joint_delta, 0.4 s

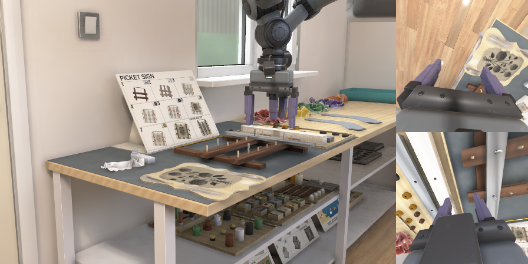R joints 72 63 -113 122 -60 -26 -11, 297 -293 107, 0 1 -100, 43 90 0, 54. L joints 94 68 -125 135 -66 -20 52, 278 305 182, 0 0 -100, 98 -18 0, 94. Torso joints 591. Base. Camera 195 1369 354, 24 -95 -19, -97 -24 0

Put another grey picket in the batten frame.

R500686468487578534278500 L500499500499500500500500 B500500500
